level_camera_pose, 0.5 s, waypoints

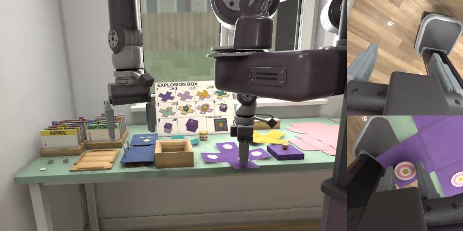R 235 336 752, 0 100 0, 21 0 98, 39. L -112 169 565, 0 100 0, 89 0 45, 94. Base. Camera 375, -1 23 97, 100 3 0
R559584438500600500521500598039 L472542391500600500589500545094 B500500500

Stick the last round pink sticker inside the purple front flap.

R559590438501600500521500598054
